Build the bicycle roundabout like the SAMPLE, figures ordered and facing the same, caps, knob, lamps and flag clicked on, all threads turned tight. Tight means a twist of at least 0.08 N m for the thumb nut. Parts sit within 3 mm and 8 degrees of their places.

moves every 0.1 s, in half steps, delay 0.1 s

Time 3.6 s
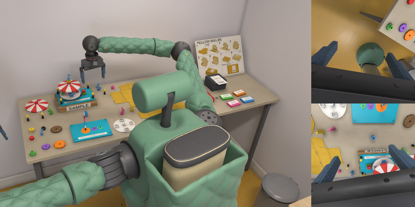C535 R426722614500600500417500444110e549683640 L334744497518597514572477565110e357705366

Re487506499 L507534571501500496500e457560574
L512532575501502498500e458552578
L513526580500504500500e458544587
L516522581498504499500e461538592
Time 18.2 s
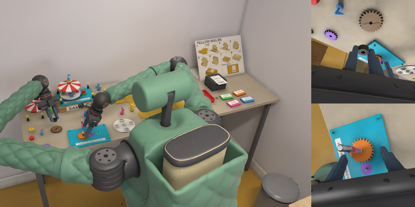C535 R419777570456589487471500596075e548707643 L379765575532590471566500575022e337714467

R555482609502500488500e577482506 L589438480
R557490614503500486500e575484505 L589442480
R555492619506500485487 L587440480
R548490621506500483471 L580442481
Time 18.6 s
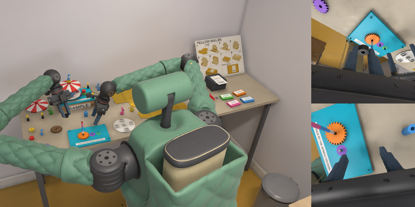C535 R429773592463592488470500596072e565702644 L398753571532590471566500575022e337710468

R540494620505500482500 L571458482
R530492623505500482490e513490499 L561470485
R519492629507502481500 L547494490
R507490627507502481500 L528516494
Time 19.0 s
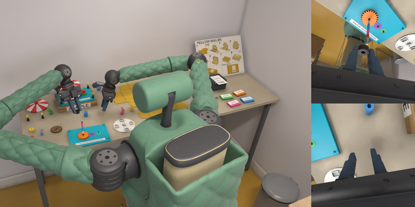C535 R438772619475596491470501595032e575699644 L413743567532590471566500575022e338705471

R495492625506500483500 L510522495
R487490625506500483500 L503518497
R477490622506500483500e428496498 L501510498
R473488622508500486500e418496497
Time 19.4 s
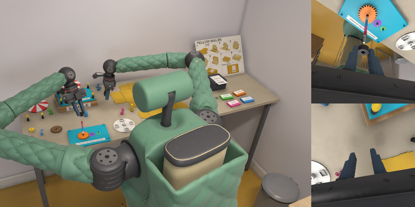C535 R438771647488599495471501596032e570697644 L417748567533590471566500575022e338707472

R473492612506500489500e420504495 L501498498
R478498598505500491500
R482512575505500493500
R487524551504500495500
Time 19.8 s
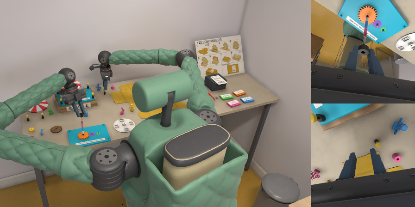C535 R432770672497600498471501596032e556696643 L417748567533590471566500575022e338707472

R494526526
R497520507
R501512498
hold
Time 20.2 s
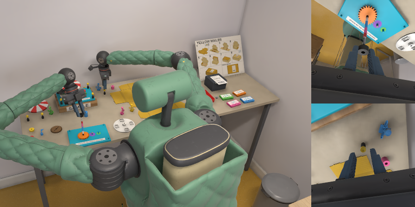C535 R430774679500600499471501596032e551699643 L417748567533590471566500575022e338707472

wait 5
R501496498
hold
hold
hold
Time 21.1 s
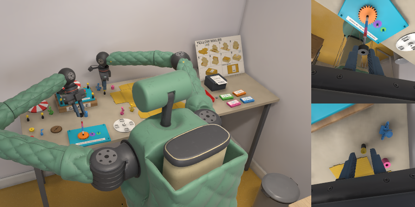C535 R430776679500600500471500596032e551699643 L417748567533590471566500575022e338707472

L503500499
L503502499
L503506497
L503508497
L503508499
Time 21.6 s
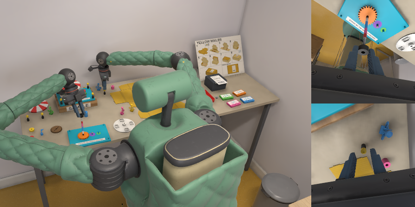C535 R430776679500600500471500596032e551699643 L417749567533590471566500575022e338708472

L503508499
L503508499
L503508499
L502508501
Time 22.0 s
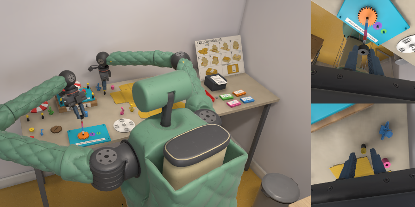C535 R430776679500600500471500596032e551699643 L417752566533590471566500575022e338709472

L503510499
L503508499
L503508499
L503508499
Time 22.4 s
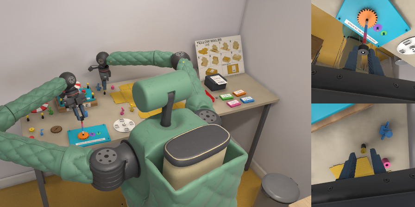C535 R430776679500600500471500596032e551699643 L417754566533590471566500575022e338710472

L503510499
L501510498
L503508499
L503504499e502502511
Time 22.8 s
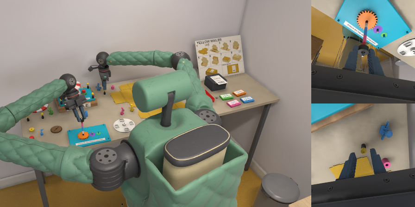C535 R430776679500600500471500596032e551699643 L417757566533590471566500575022e338712472

hold
R503498499
L503498499
hold
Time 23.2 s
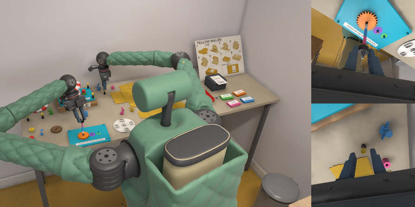C535 R430776679500600500471500596032e551699643 L417758566533590471566500575022e338711472

hold
R502506501 L502510501
R502516501 L502526501
R502530501 L501544498
R502534501501500498500 L501554498
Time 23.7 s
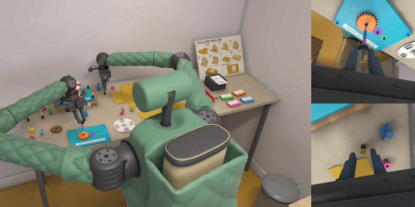C535 R430778679500600500471500596032e551701643 L417761566533590471566500575022e338713472

R503532499 L503560499
R501524498 L503558499
R503514499 L503554499e505528510
R503506499500500500468 L502544501e503518510
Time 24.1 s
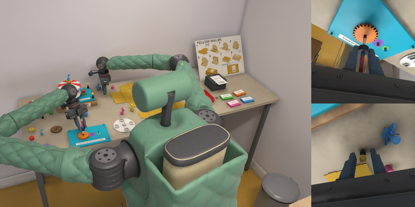C535 R430785679501600500471500596032e549704643 L417774566533590471566500575022e338719472

L502530501
L503518499500500500511
R501494498
hold
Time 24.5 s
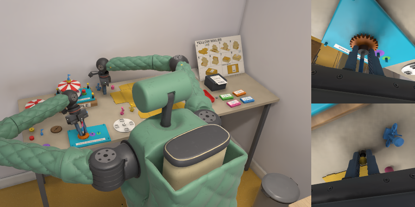C535 R430786679501600500471500596013e549705643 L417782567533590471566500575030e338722472

hold
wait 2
R503496499 L500496500
R503484499 L497486503
R502468494 L493472506
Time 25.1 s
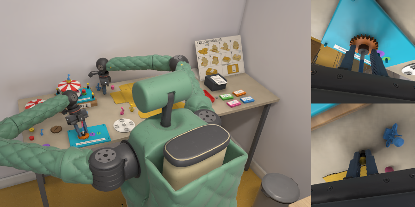C535 R430786679501600500471500596013e549705643 L417782567533590471566500575033e338722472

R503446480e493478497 L487452512
R507436458 L479436516
R511442425 L477438509503504503500
R516460397 L474454494504510506500
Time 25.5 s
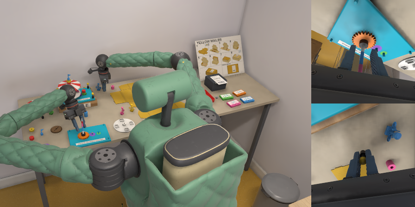C535 R430777675501600500471500596013e552699643 L413773569533590471566500575033e338718473

R516476380 L454474476507522509500
R517490376e511492500 L433494457513532511518
R517496370e504492500 L417510447518542513500
R516494369e498494499 L414516444524550516528
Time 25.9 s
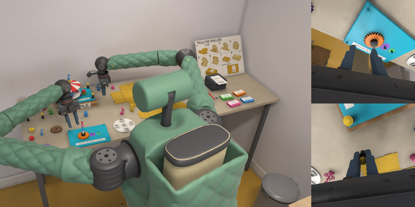C535 R433771651501600501470500596013e558694643 L403767565523593473577500564033e336714465

R517496370e492498499 L416518446527554514500
R519498372e485502499 L419518450525552512500
R518496374e484496498 L422520453524548509500
R517496376 L427524455523544507500
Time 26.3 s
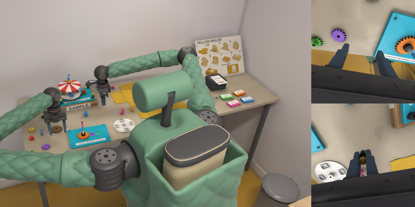C535 R437771622501600501471500596013e559691643 L384772553505599486596499530061e334715444

R516502386 L443530463519536505500e506510423
R514508401 L462534475514524503500
R510522433 L483530489506512500500
R508536462 L497522497
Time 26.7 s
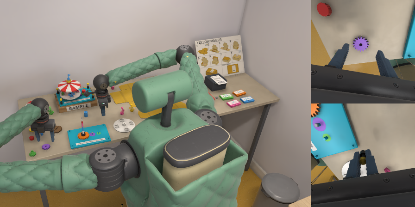C535 R440771598501600501471500596013e555689642 L371778545500600500600500503061e335716425

R504532484 L504510501
R502522494
R503510499
R503502499
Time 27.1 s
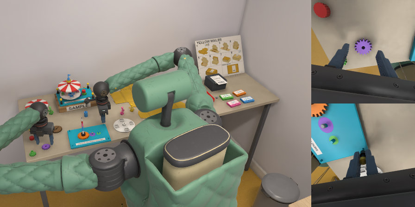C535 R440778593501600500471501596013e552692642 L370782545500600500600500502061e335718424

hold
hold
hold
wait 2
R504498501
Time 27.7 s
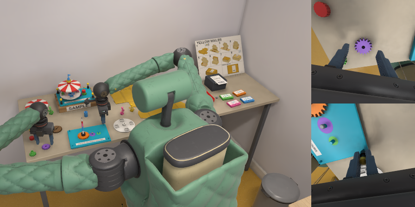C535 R440779593501600500471501596013e552693642 L370782545500600500600500502061e335718424

hold
hold
R503496499
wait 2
R503500499
R504504500
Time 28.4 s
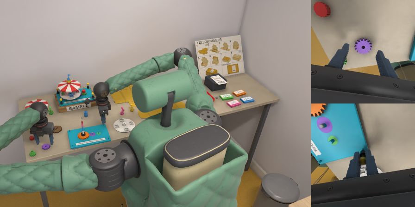C535 R441779593501600500471500596013e552693642 L371782545500600500600500502061e335718424

R504508500
R503508499
R503508499
R503508499
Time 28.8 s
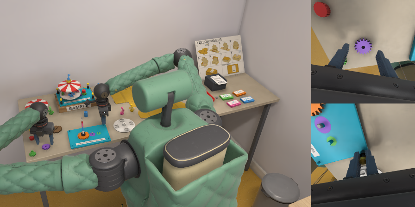C535 R441781593501600500471500596013e552694643 L371782545500600500600500502061e335718424

R503510499
R503510499
R503508499
R503510499
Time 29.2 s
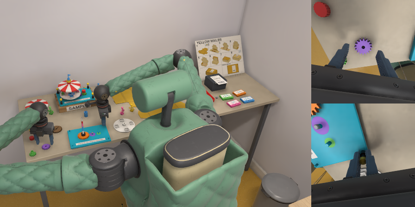C535 R441783593501600500471500596013e552695643 L371782545500600500600500502061e335718424

R503514499
R503518499500500500500
R503522499
R502498501
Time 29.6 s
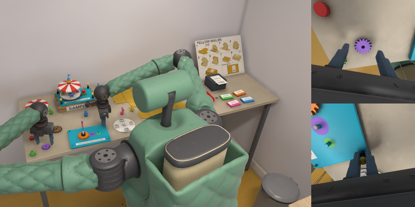C535 R441784593501600501471500596013e552696643 L371782545500600500600500502061e335717424

R503498499
hold
hold
hold
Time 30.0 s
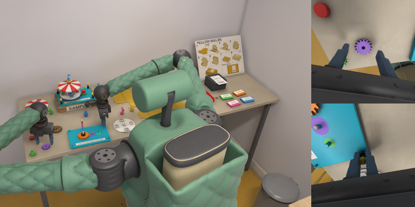C535 R441783593501600500471500596013e552696643 L370782545500600500600500502061e335718424

hold
R503498499500500500511 L503506499
L503516499
L503520499
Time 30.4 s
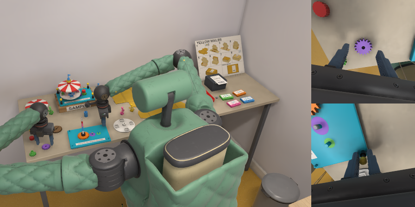C535 R441784593501600500471500596024e552696643 L371783545500600500600500502061e335718424

R503496499 L503520499
R503484499 L503516499
R508472501 L503508499499500502460
R533466508 L504502500500500500460
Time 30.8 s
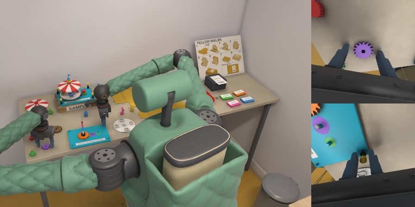C535 R441782593501600500471500596024e552695643 L371788545500600500600500502061e336719424

R563468515501498498500 L504498501500500500460
R593478525501498496500e586486505 L502496501500500500460
R615488531501498496500 L502496501500500500490
R625494532502496494500 L503496499500500500490
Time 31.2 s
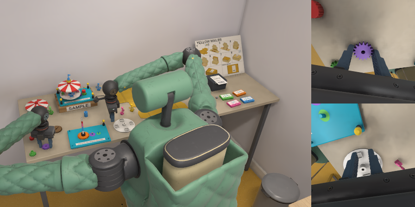C535 R456777597502600501470500595024e565692643 L371788545500600500600500502042e335720424

R626496533502496494500e622502493 L503494499500500500490
R623498532500496494500e616504486 L501482498
R628498534501496492503e621512480 L503468499
R628496536503494493500e624512472 L520448497501506503500
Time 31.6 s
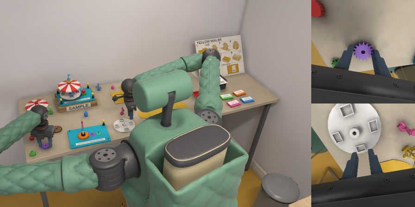C535 R480776603505600502467500594024e593692641 L371787545501600500600499502042e336719424

R627498538503494493504e622512465 L541434494499516502500
R626496539503496493500e621516458 L574428492500528500500
R625496543504496491500e618520453 L600430489500538500500
R622498546504494491500e614524447 L614434492498546499500
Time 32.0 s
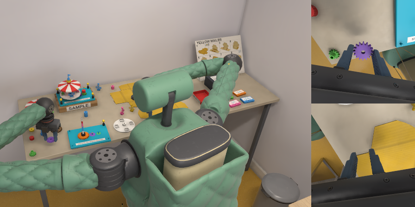C535 R510776612511599505463500593028e623694633 L382772543500600501599501486042e335715425

R622498551504494491504e613526440 L618434500498554499500
R619496552503494493500e607528434 L612434521498558499500
R618496556504494491500e601532431 L604434542499560497500
R615498557504494491500e586534432 L588436561500558500500
